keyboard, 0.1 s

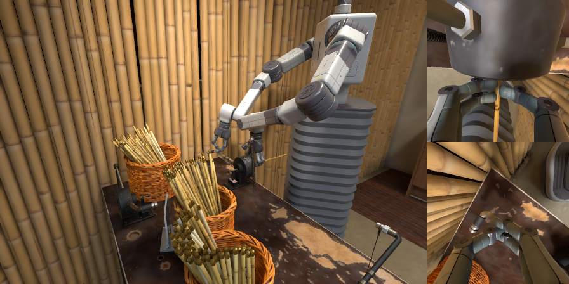R 24 525 1234, -21 97 8, 91 23 -34, 0, tips 0 2 140, 12 -3 143, -12 -3 143. L 204 542 1077, 0 100 0, -51 0 86, 1, tips 0 10 128, 12 -8 130, -12 -8 130. Camera 625, 0 36 93, 100 1 0

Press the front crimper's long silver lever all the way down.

R> d1 f2 L> x1
